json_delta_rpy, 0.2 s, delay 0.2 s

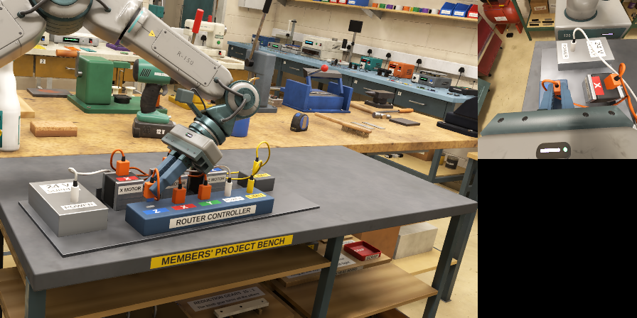R 503 -100 78, -72 -6 -69, -9 100 1, 12. Base. Camera 110 -858 398, 58 77 -28, 82 -56 15

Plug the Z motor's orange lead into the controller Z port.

{"arm": {"position": {"x": 0.5, "y": -2.0, "z": -2.9}, "rotation": {"roll": -0.2, "pitch": 1.0, "yaw": 0.0}, "grip": 0.00}}
